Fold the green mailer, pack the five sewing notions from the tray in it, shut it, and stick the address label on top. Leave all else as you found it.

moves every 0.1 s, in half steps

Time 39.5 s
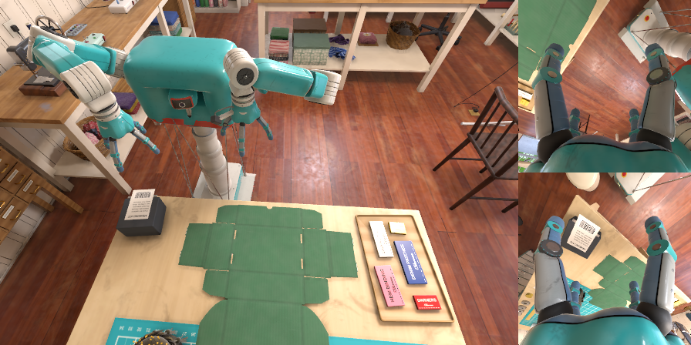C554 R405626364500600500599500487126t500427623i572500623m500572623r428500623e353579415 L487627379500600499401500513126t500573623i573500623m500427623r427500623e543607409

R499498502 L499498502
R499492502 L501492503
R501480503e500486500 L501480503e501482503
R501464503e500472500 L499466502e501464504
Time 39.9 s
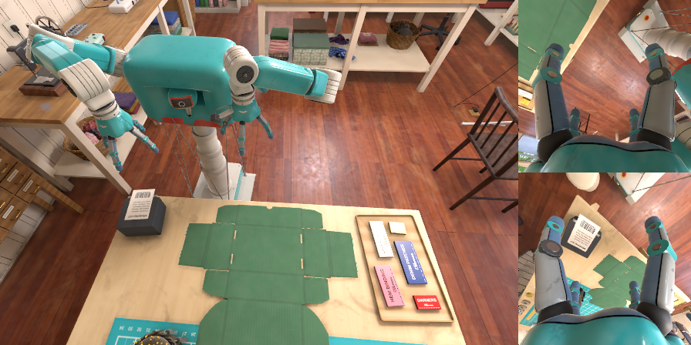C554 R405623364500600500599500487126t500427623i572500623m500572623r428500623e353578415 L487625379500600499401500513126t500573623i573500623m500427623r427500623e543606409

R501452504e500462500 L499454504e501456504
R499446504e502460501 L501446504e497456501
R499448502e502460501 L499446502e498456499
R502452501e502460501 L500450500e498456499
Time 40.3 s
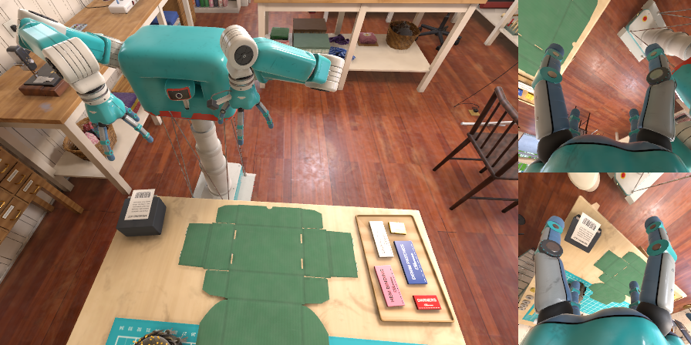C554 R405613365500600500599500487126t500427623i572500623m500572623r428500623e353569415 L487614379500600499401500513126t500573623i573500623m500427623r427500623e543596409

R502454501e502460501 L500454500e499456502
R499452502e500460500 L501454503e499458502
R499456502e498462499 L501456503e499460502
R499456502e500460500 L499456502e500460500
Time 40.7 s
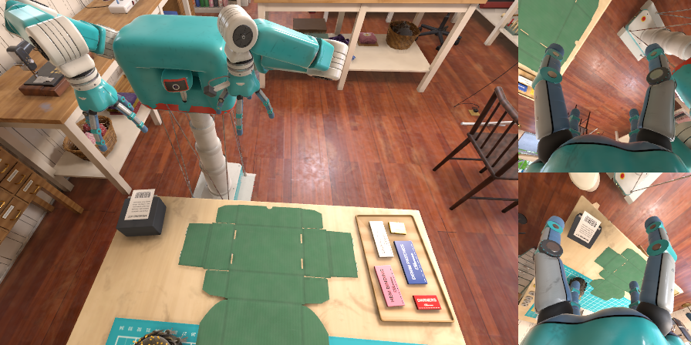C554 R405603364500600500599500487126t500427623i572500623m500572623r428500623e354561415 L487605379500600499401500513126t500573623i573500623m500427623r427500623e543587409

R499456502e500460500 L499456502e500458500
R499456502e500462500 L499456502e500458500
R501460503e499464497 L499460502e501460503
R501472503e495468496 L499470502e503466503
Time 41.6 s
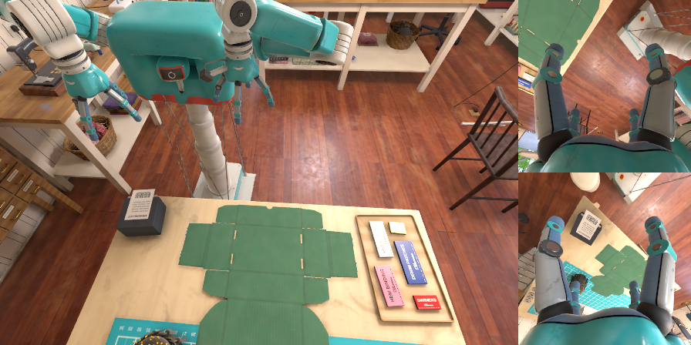C554 R405595364500600500599500487126t500427623i572500623m500572623r428500623e353550414 L487596379500600499401500513126t500573623i573500623m500427623r427500623e543576410

hold
B500500503
B500500509
B500500518
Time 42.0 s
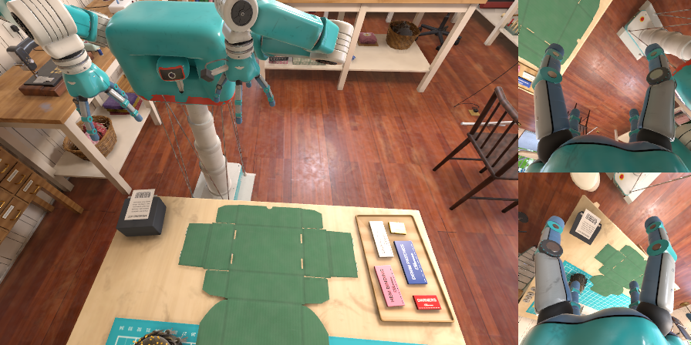C554 R407595364500600500599500488126t500427623i572500623m500572623r428500623e354550414 L488596380500600499401500512126t500573623i573500623m500427623r427500623e543576411

B500500526
L503496505 B500501532
R501496503 B500503537
L502498501 B500504543
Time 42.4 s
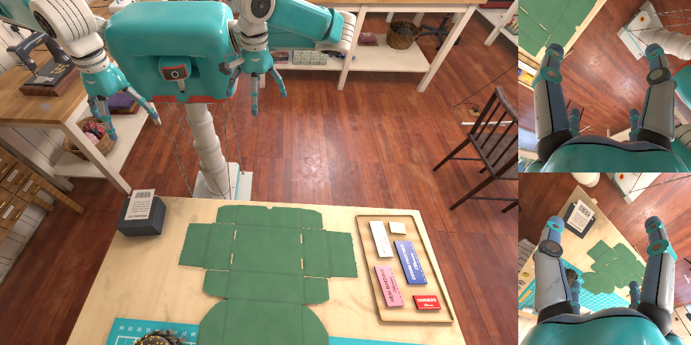C554 R417594364500600500600500498126t500427623i572500623m500572623r428500623e359550408 L497596387500600499400500502126t500573623i573500623m500427623r427500623e548576422

R501498498 B500505549
B500506554
R501496503 L501496504 B500508558
R501496503 B500510563
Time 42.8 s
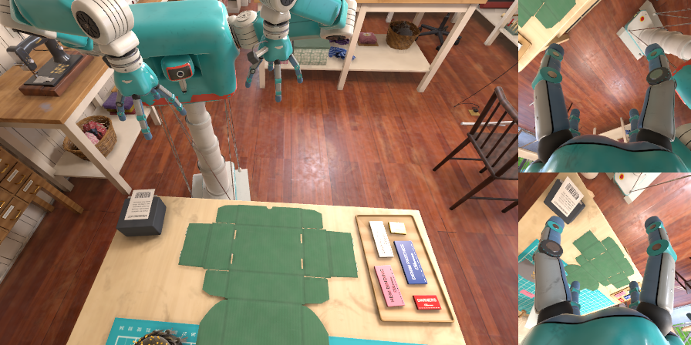C554 R432594365500600500599500513126t500427623i572500623m500572623r428500623e369550399 L508596400500600499401500488126t500573623i573500623m500427623r427500623e554576443

B501512567
L502498501 B501515571
B501517572
B501519575
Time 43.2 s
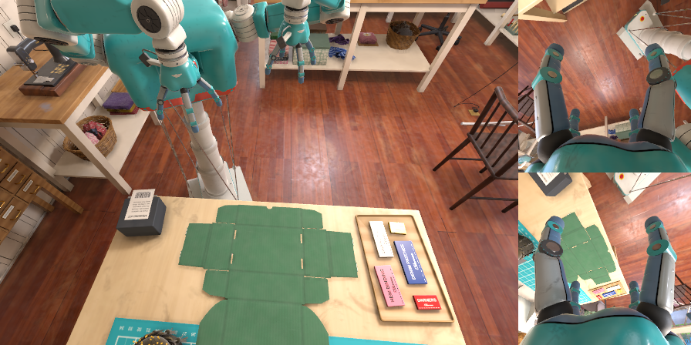C554 R457595370500600500593500536126t500427623i572500623m500572623r428500623e385550390 L522596423501600499407500464126t500573623i573500623m500427623r427500623e556576472

R499496502 B502522579
B504524582
L504498501 B505526581
B505529573
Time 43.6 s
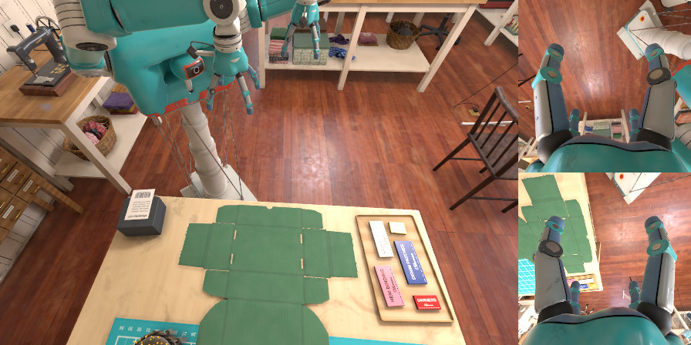C554 R484595384500600500580500561126t500427623i572500623m500572623r428500623e409550383 L531596452501600499420500440126t500573623i573500623m500427623r427500623e550576509

B505533563
B504535565
B504537566
B504541560
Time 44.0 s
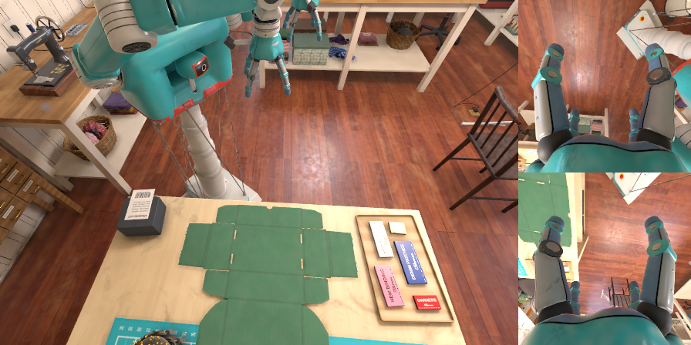C554 R501594398500600500565500576126t500427623i572500623m500572623r428500623e431550381 L533596475501600500435500424126t500573623i573500623m500427623r427500623e538576538

B503543557
B502545554
L498496499 B502547549
B502550545
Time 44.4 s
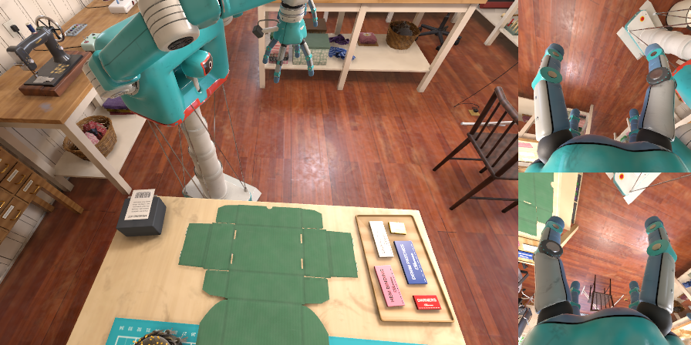C554 R518594418500600500544500590126t500427623i572500623m500572623r428500623e452550384 L530596500501600500455500411126t500573623i573500623m500427623r427500623e521576561

B501552542
B501554538
B501556532
B500558526
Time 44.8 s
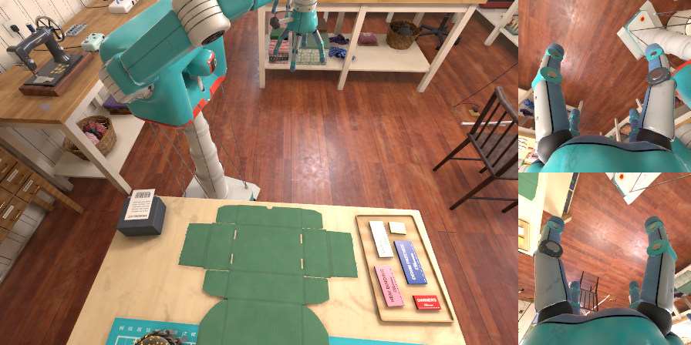C554 R526595431500600500531500595126t500427623i572500623m500572623r428500623e467550389 L527596514501600500468500405126t500573623i573500623m500427623r427500623e507576574

B499559528
R497498503 B501499487
B502498472
R505500491
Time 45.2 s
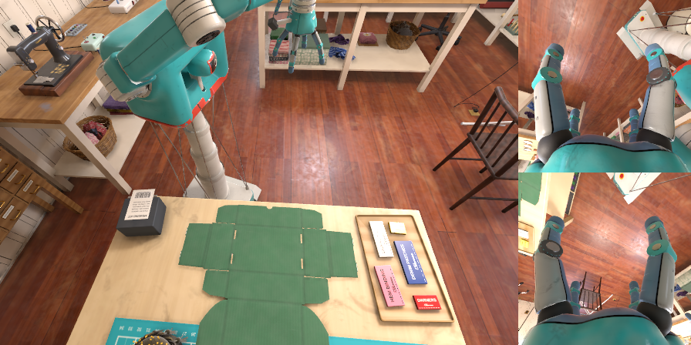C554 R526595426500600500535500594126t500427623i572500623m500572623r428500623e465550388 L530596509501600500465500406126t500573623i573500623m500427623r427500623e512576571

R503500490
hold
hold
hold
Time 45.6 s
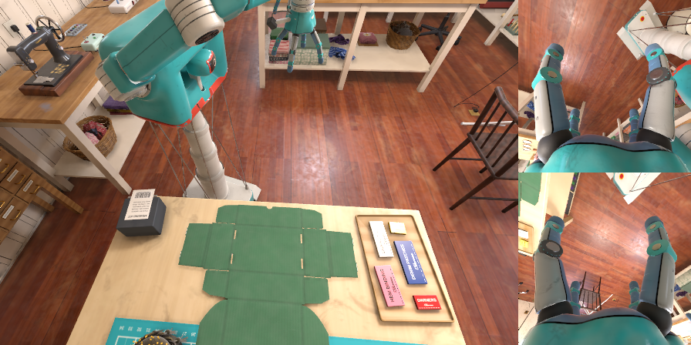C554 R524594428500600500534500594126t500427623i572500623m500572623r428500623e465550388 L528596511501600500465500406126t500573623i573500623m500427623r427500623e511576572

hold
hold
hold
hold
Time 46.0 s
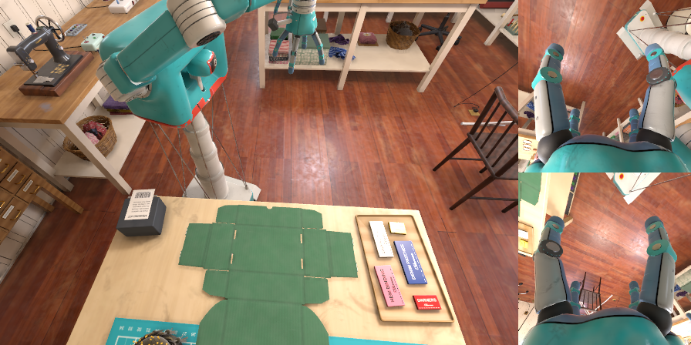C554 R525594428500600500534500594126t500427623i572500623m500572623r428500623e465550388 L528596511501600500465500406126t500573623i573500623m500427623r427500623e511576572

hold
B500500500
hold
hold
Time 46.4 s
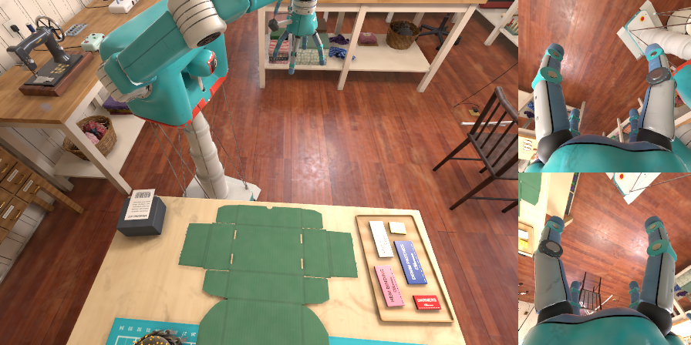C554 R525595428500600500534500594126t500427623i572500623m500572623r428500623e465550388 L529596511501600500465500406126t500573623i573500623m500427623r427500623e510576572

hold
hold
B503500500
B510500500
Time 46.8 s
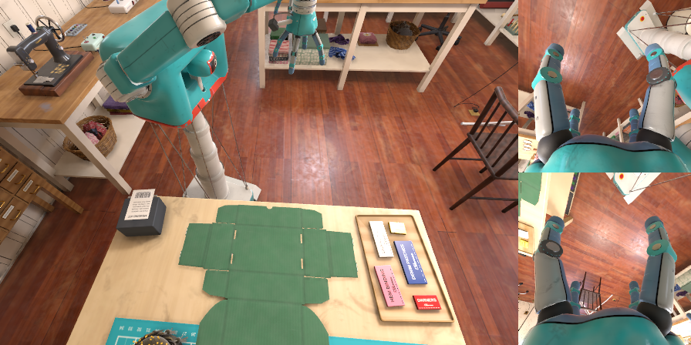C554 R526594428500600500534500594126t500427623i572500623m500572623r428500623e465550388 L529596510501600500465500406126t500573623i573500623m500427623r427500623e511576571

B520500500
B530500500
B539500500
B548500499
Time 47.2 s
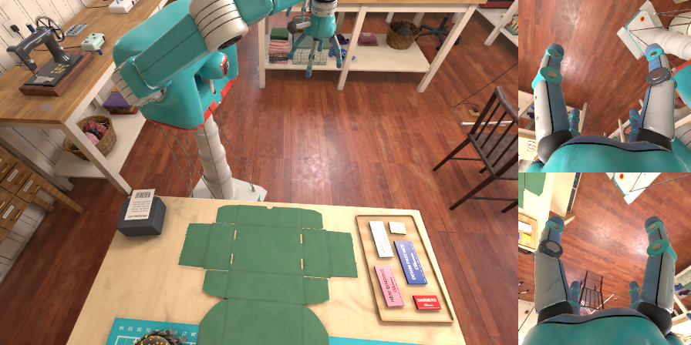C554 R537595423500600500534500594126t500427623i572500623m500572623r428500623e477550383 L540596506501600500465500406126t500573623i573500623m500427623r427500623e523576567

B556500499
B561500499
B565500499
B567500499
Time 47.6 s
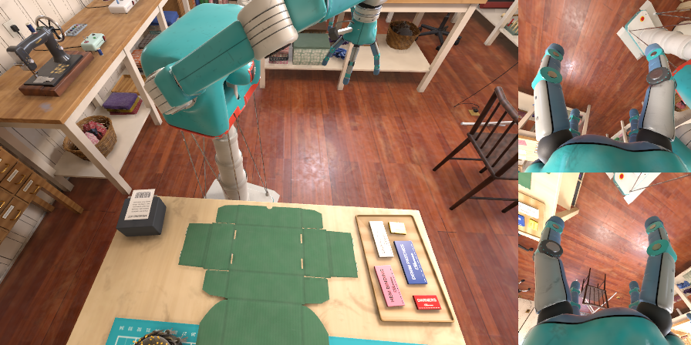C554 R565595413500600500534500594126t500427623i572500623m500572623r428500623e501550374 L568596496501600500465500406126t500573623i573500623m500427623r427500623e547576558

B567500499
B566500498
B563499498
B557499498
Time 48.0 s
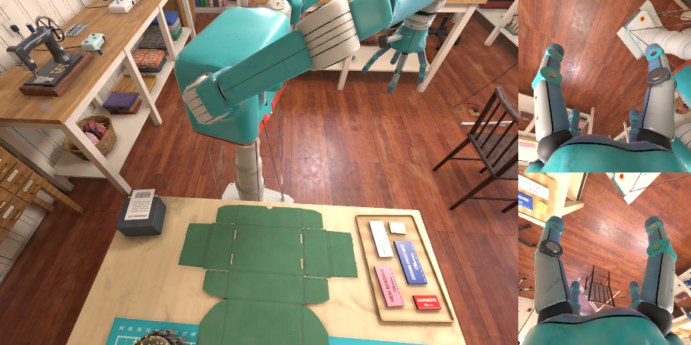C554 R591595403499600500535500594126t500427623i572500623m500572623r428500623e528550365 L595596486501600500465500406126t500573623i573500623m500427623r427500623e573576548

B550499500
B542499501
B532499501
B522499501
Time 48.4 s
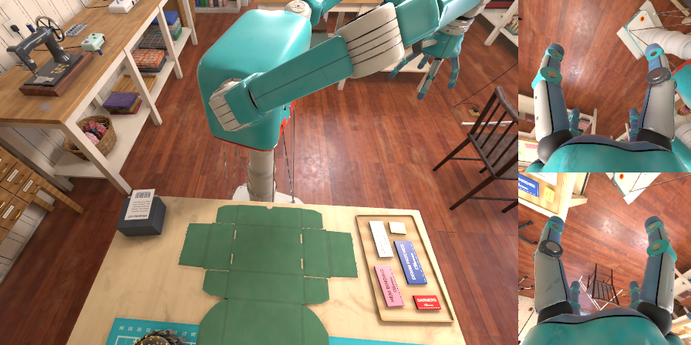C554 R606595397499600500535500594126t500427623i572500623m500572623r428500623e545550358 L610596480501600500465500406126t500573623i573500623m500427623r427500623e591576542

B511499501
B503499497
B500499488
B499499474
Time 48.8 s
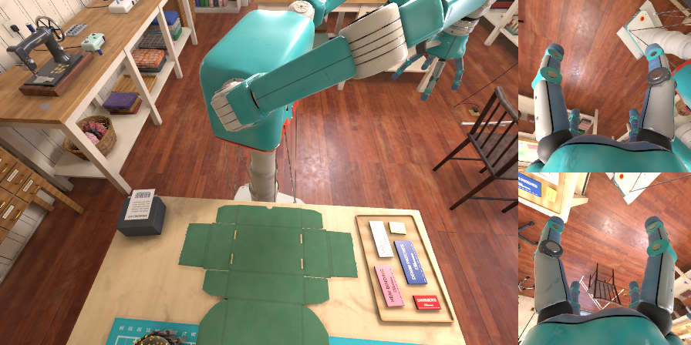C554 R606594395500600500537500593126t500427623i572500623m500572623r428500623e546550357 L612596478501600500463500407126t500573623i573500623m500427623r427500623e595576540

B499499460
R501500496 L501500496 B499498449
L501498496 B499497440
R496496499 B500495433
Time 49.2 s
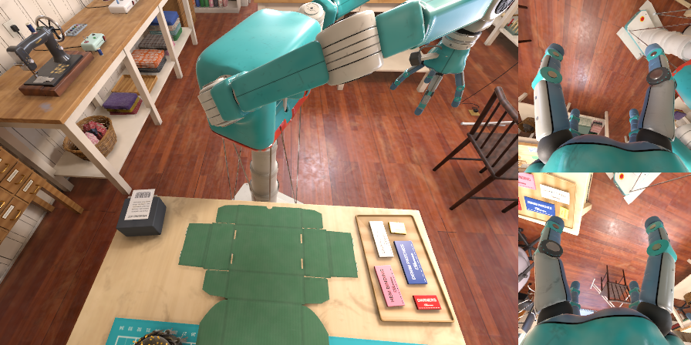C554 R599595379500600500551500586126t500427623i572500623m500572623r428500623e535550352 L618596460501600500449500414126t500573623i573500623m500427623r427500623e610576526

L498496499 B500493429
B500491427
B500488425
B501486426
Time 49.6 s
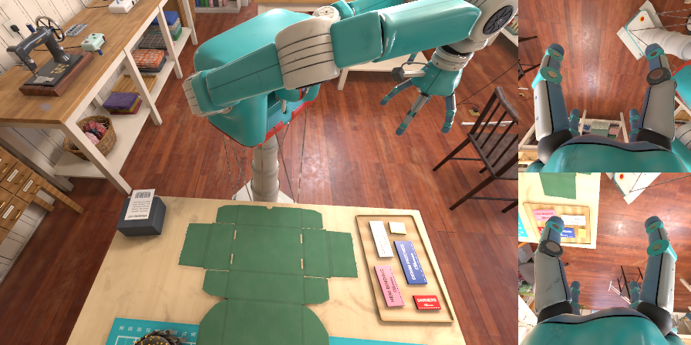C554 R586595360500600500569500573126t500427623i572500623m500572623r428500623e517550347 L622596435501600500431500428126t500573623i573500623m500427623r427500623e628576502

B502483430
B502481437
B501479449
B501477460
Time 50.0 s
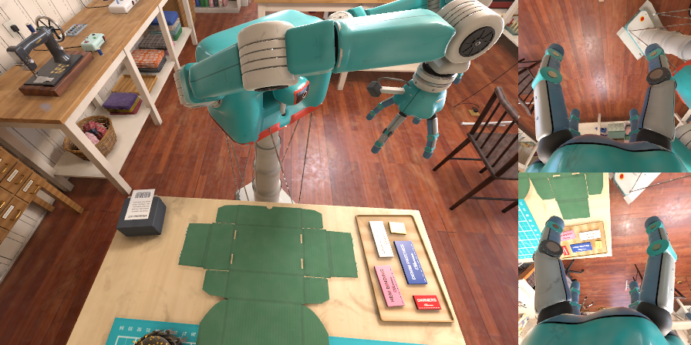C554 R572595346500600501581500559126t500427623i572500623m500572623r428500623e501550346 L622596413501600500419500441126t500573623i573500623m500427623r427500623e640576476

B501475468
B501473481
B500472492
R501496504 L498496506 B499471492
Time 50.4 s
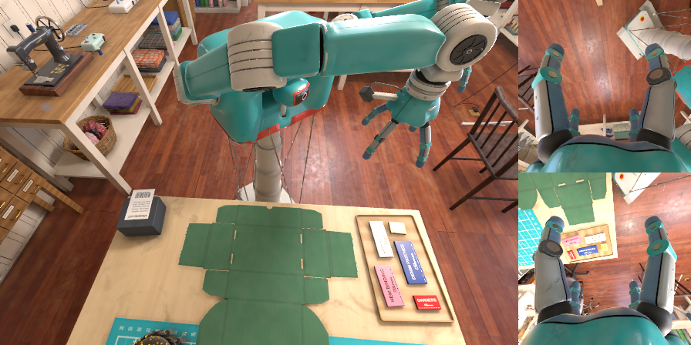C554 R569595342500600501584500555126t500427623i572500623m500572623r428500623e496550346 L621596406501600500416500446126t500573623i573500623m500427623r427500623e643576466

B499471483
B499471467
R497500495 B499471456
B499470447
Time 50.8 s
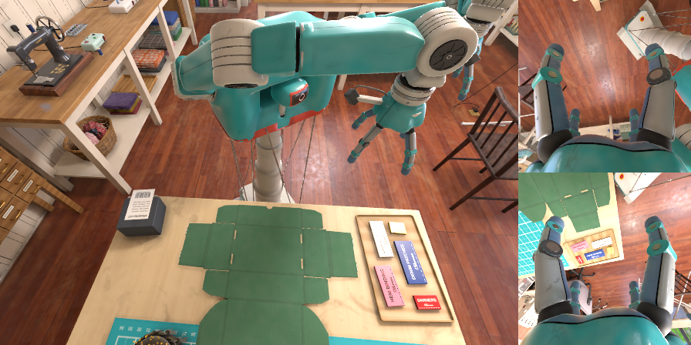C554 R561595338500600500588500548126t500427623i572500623m500572623r428500623e490550347 L619596397501600499412500453126t500573623i573500623m500427623r427500623e646576455

L501498498 B500468441
B500466440
R498496499 B500464442
L500496500 B499461439
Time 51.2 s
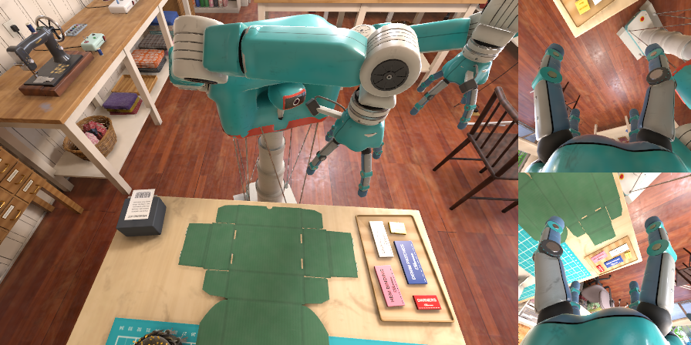C554 R538595326500600500597500524126t500427623i572500623m500572623r428500623e473550352 L608596369500600499403500476126t500573623i573500623m500427623r427500623e649576423

B499459439
B499456442
L497498501 B499454448
L499498502 B499451458
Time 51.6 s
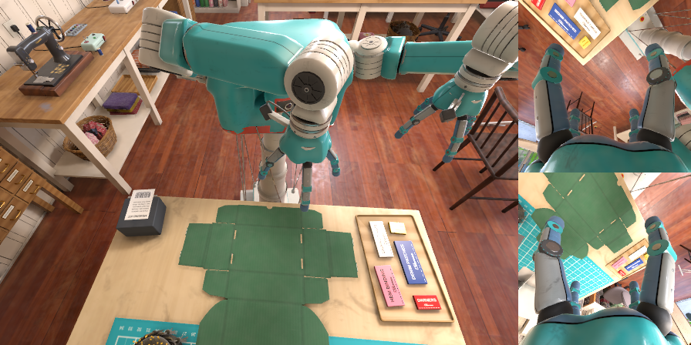C554 R517595320500600500600500505126t500427623i572500623m500572623r428500623e457550359 L595596349500600499400500495126t500573623i573500623m500427623r427500623e645576389

B499448468
B498446480
B497444492
L505496506 B496443496
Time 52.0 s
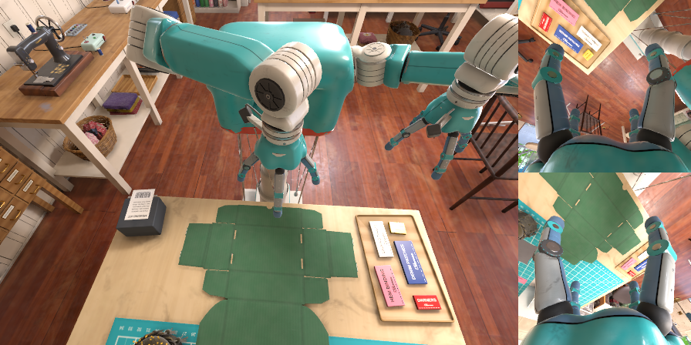C554 R507595317500600501600500495126t500427623i572500623m500572623r428500623e451550363 L587596338500600500400500505126t500573623i573500623m500427623r427500623e641576374

hold
hold
hold
L498498499
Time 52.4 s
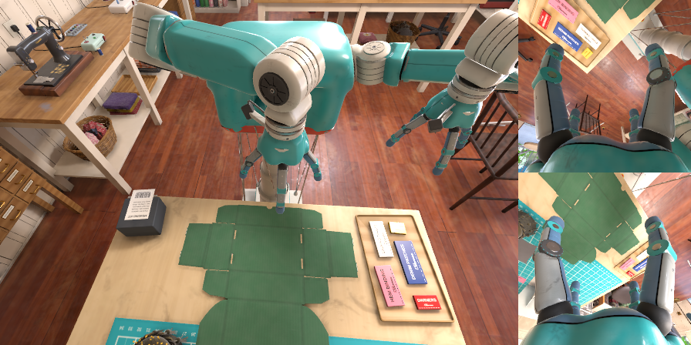C554 R508594319500600500600500496126t500427623i572500623m500572623r428500623e452550363 L588596341500600499400500505126t500573623i573500623m500427623r427500623e641576376

hold
hold
hold
hold
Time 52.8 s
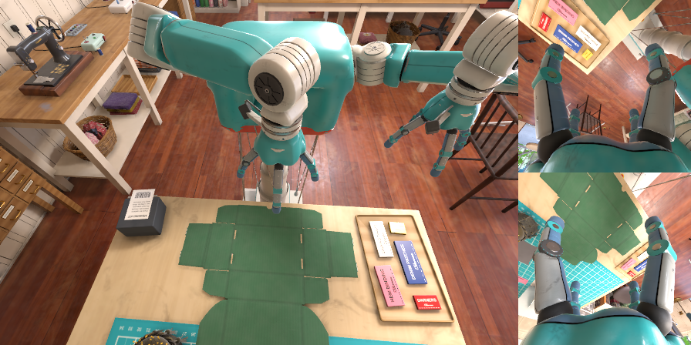C554 R507594319500600500600500495126t500427623i572500623m500572623r428500623e451550364 L587596340500600499400500506126t500573623i573500623m500427623r427500623e640576374

hold
hold
B497500500
B487500500
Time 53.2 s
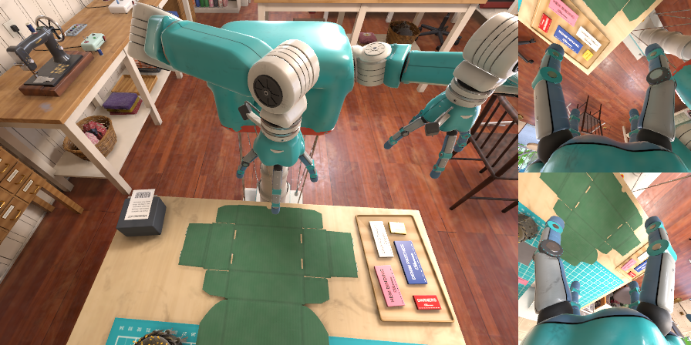C554 R504595319500600501600500492126t500427623i572500623m500572623r428500623e451550365 L585596338500600499400500509126t500573623i573500623m500427623r427500623e640576374

B474499504
B469498511
B474503482
B487502487
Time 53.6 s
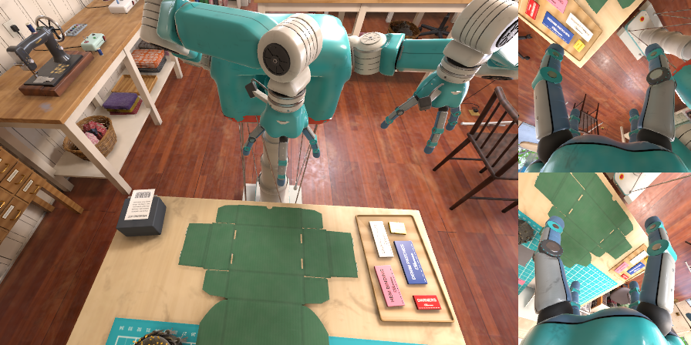C554 R508594333500600499600500495126t500427623i572500623m500572623r428500623e452550375 L588595355500600498400500505126t500573623i573500623m500427623r427500623e641576387

hold
hold
hold
hold
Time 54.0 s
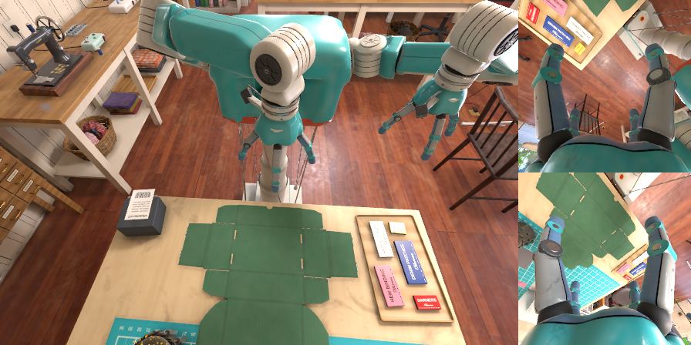C554 R507595331500600500600500494126t500427623i572500623m500572623r428500623e451550377 L587596352500600499400500506126t500573623i573500623m500427623r427500623e640576386

hold
hold
hold
hold
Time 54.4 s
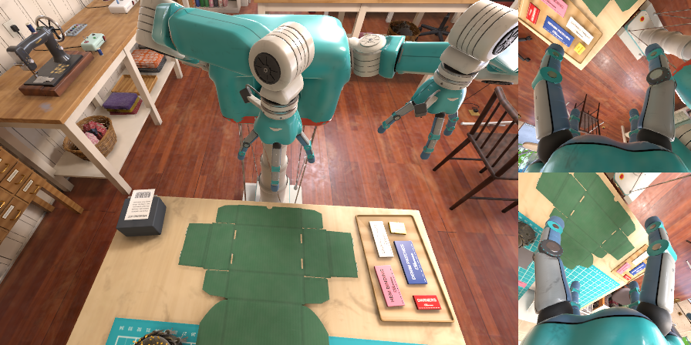C554 R506595330500600501600500494126t500427623i572500623m500572623r428500623e451550377 L587596351500600499400500506126t500573623i573500623m500427623r427500623e640576386

hold
L498496506 B500500500
R502500501501498498500
R507502498501496496500
